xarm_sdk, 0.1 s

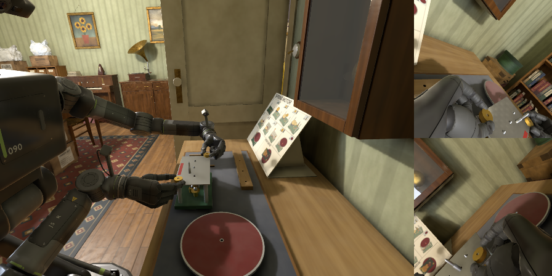R 455 45 110, 72 67 -19, 68 -73 0, 18, tips 15 24 124, 15 70 125, 6 44 74, -10 40 66, -21 39 60. L 544 222 109, -44 -87 -19, -89 45 0, 8, tips 16 -30 124, 16 -64 125, 7 -44 64, -10 -42 57, -22 -41 52. Base. Camera 563 -472 431, -3 94 -35, 100 2 -3
right.set_servo_cartesian([455.0, 44.6, 109.5, -178.7, -78.9, 41.8])
right.set_gripper_position(162)
right.move_thumb(14.9, 23.8, 124.4)
right.move_index(15.1, 70.3, 125.1)
right.move_middle(6.3, 43.9, 74.0)
right.move_ring(-9.9, 40.3, 66.0)
right.move_little(-21.1, 39.4, 59.6)
left.set_servo_cartesian([544.0, 221.9, 109.4, 179.5, -78.9, -116.4])
left.set_gripper_position(73)
left.move_thumb(15.9, -30.3, 124.2)
left.move_index(15.8, -63.6, 124.8)
left.move_middle(6.9, -43.5, 64.0)
left.move_ring(-10.1, -41.7, 56.7)
left.move_little(-21.7, -41.0, 51.8)
base.move(0.0, 0.0, 0.0)

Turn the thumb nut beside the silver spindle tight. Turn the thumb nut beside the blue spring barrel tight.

right.set_servo_cartesian([454.4, 45.1, 110.0, -179.0, -79.0, 42.1])
right.move_thumb(15.0, 23.4, 124.6)
right.move_index(15.0, 70.5, 125.5)
right.move_middle(6.1, 44.1, 73.7)
right.move_ring(-10.0, 40.4, 65.6)
right.move_little(-21.3, 39.4, 59.4)
left.set_servo_cartesian([543.8, 221.9, 109.1, 179.5, -78.9, -116.4])
left.set_gripper_position(0)
left.move_thumb(16.9, -45.0, 119.2)
left.move_index(17.4, -50.2, 120.4)
left.move_middle(6.9, -44.5, 63.4)
left.move_ring(-10.1, -41.9, 56.1)
left.move_little(-21.5, -41.2, 51.3)
